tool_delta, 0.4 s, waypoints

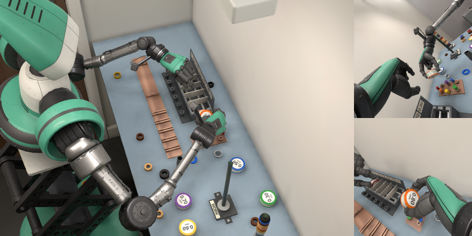R 104 1406 1046, -32 73 61, 88 -1 48, 52, tips 15 11 124, 24 78 125, 6 78 125, -10 43 56, -22 42 51. L 40 1336 1140, 60 74 -32, -46 64 61, 21, tips 15 -21 125, 15 -72 126, 6 -43 74, -10 -40 66, -22 -39 60. Base. Camera 1540, 0 80 60, 100 0 0

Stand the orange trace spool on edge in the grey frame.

R525513510498513502485t501515498i499492499m500492498r500500500l500500500 L519478532505491513499t500500500i500500500m500500500r500500500l500500500 B500500500
